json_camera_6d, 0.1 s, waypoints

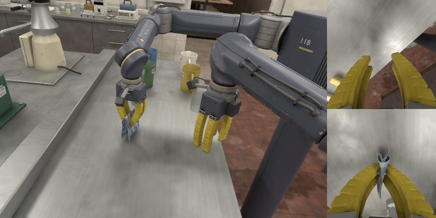R -119 44 827, -8 84 53, -93 -26 26, 2. L 126 87 616, -8 85 52, 70 -33 64, 51. Camera 542, 9 -85 -53
{"right": {"position": [-0.119, 0.044, 0.827], "rotation": [-0.356, 0.470, -0.808, -0.931, -0.256, 0.261], "gripper": 0.002}, "left": {"position": [0.126, 0.087, 0.616], "rotation": [-0.712, -0.419, 0.563, 0.697, -0.327, 0.638], "gripper": 0.051}}

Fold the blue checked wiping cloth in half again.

{"right": {"position": [-0.115, 0.043, 0.825], "rotation": [-0.355, 0.465, -0.811, -0.908, -0.379, 0.180], "gripper": 0.000}, "left": {"position": [0.126, 0.087, 0.616], "rotation": [-0.710, -0.418, 0.567, 0.700, -0.326, 0.636], "gripper": 0.050}}
